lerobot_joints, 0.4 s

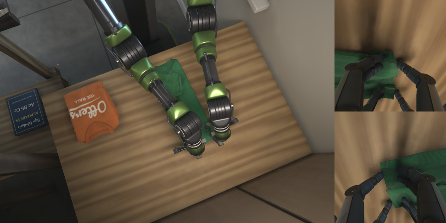R joints -12 43 55 -8 -58 -163, 769 -83 20, 1 5 -100, -100 4 0, 28, tips 0 -23 145, 12 22 146, -12 22 146. L joints -17 45 50 -10 -57 -160, 763 19 19, 0 -5 -100, 100 -1 0, 28, tips 0 23 146, 12 -22 146, -12 -22 147. Torso joints 542. Base. Camera 754 -197 973, -18 8 -98, 44 90 0
{"right_j1.pos": -11.9, "right_j2.pos": 43.1, "right_j3.pos": 54.6, "right_j4.pos": -8.2, "right_j5.pos": -58.1, "right_j6.pos": -162.7, "right_grip.pos": 22, "right_thumb_x.pos": 0.0, "right_thumb_y.pos": -22.9, "right_thumb_z.pos": 145.5, "right_index_x.pos": 11.5, "right_index_y.pos": 21.9, "right_index_z.pos": 146.2, "right_middle_x.pos": -11.5, "right_middle_y.pos": 21.6, "right_middle_z.pos": 146.2, "left_j1.pos": -17.2, "left_j2.pos": 45.4, "left_j3.pos": 50.2, "left_j4.pos": -10.2, "left_j5.pos": -56.6, "left_j6.pos": -159.6, "left_grip.pos": 22, "left_thumb_x.pos": 0.0, "left_thumb_y.pos": 23.1, "left_thumb_z.pos": 145.6, "left_index_x.pos": 11.5, "left_index_y.pos": -21.7, "left_index_z.pos": 145.9, "left_middle_x.pos": -11.5, "left_middle_y.pos": -22.0, "left_middle_z.pos": 146.6, "t1.pos": 542.0, "forward.pos": 0.0, "left.pos": 0.0, "turn_left.pos": 0.0}

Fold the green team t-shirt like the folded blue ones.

{"right_j1.pos": -11.9, "right_j2.pos": 42.8, "right_j3.pos": 54.7, "right_j4.pos": -8.3, "right_j5.pos": -57.9, "right_j6.pos": -162.6, "right_grip.pos": 14, "right_thumb_x.pos": 0.0, "right_thumb_y.pos": -17.9, "right_thumb_z.pos": 145.5, "right_index_x.pos": 11.5, "right_index_y.pos": 16.9, "right_index_z.pos": 146.5, "right_middle_x.pos": -11.5, "right_middle_y.pos": 16.7, "right_middle_z.pos": 146.8, "left_j1.pos": -17.3, "left_j2.pos": 44.9, "left_j3.pos": 50.5, "left_j4.pos": -10.2, "left_j5.pos": -56.4, "left_j6.pos": -159.4, "left_grip.pos": 15, "left_thumb_x.pos": 0.0, "left_thumb_y.pos": 18.0, "left_thumb_z.pos": 145.6, "left_index_x.pos": 11.5, "left_index_y.pos": -17.8, "left_index_z.pos": 147.1, "left_middle_x.pos": -11.5, "left_middle_y.pos": -17.0, "left_middle_z.pos": 146.6, "t1.pos": 541.5, "forward.pos": 0.0, "left.pos": 0.0, "turn_left.pos": 0.0}
